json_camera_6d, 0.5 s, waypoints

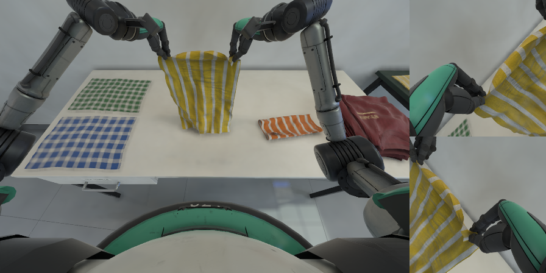R 99 -268 453, -15 26 95, -44 -88 17, 0, tips 18 38 125, 23 50 126, 7 49 126, -12 47 121, -28 49 109. L -132 -274 457, 12 26 96, -35 92 -20, 0, tips 15 -42 125, 22 -51 126, 5 -51 125, -13 -47 121, -27 -49 110. Base. Head 0 54. Camera 1370, 0 -54 -84
{"right": {"position": [0.099, -0.268, 0.453], "rotation": [-0.887, 0.392, -0.246, -0.437, -0.883, 0.169], "gripper": 0.000, "thumb": [0.018, 0.038, 0.125], "index": [0.023, 0.050, 0.126], "middle": [0.007, 0.049, 0.126], "ring": [-0.012, 0.047, 0.121], "little": [-0.028, 0.049, 0.109]}, "left": {"position": [-0.132, -0.274, 0.457], "rotation": [0.929, 0.310, -0.203, -0.349, 0.915, -0.202], "gripper": 0.000, "thumb": [0.015, -0.042, 0.125], "index": [0.022, -0.051, 0.126], "middle": [0.005, -0.051, 0.125], "ring": [-0.013, -0.047, 0.121], "little": [-0.027, -0.049, 0.110]}, "base": [0.000, 0.000, 0.000], "head": [-0.001, 0.947]}

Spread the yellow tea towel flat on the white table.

{"right": {"position": [0.128, -0.328, 0.418], "rotation": [-0.879, 0.404, -0.254, -0.439, -0.893, 0.098], "gripper": 0.000, "thumb": [0.020, 0.074, 0.106], "index": [0.018, 0.029, 0.115], "middle": [0.005, 0.038, 0.119], "ring": [-0.012, 0.048, 0.121], "little": [-0.028, 0.050, 0.109]}, "left": {"position": [-0.106, -0.329, 0.419], "rotation": [0.920, 0.329, -0.212, -0.359, 0.925, -0.124], "gripper": 0.000, "thumb": [0.020, -0.078, 0.105], "index": [0.018, -0.028, 0.115], "middle": [0.005, -0.041, 0.120], "ring": [-0.013, -0.048, 0.122], "little": [-0.027, -0.049, 0.110]}, "base": [0.000, 0.000, 0.000], "head": [-0.001, 0.947]}
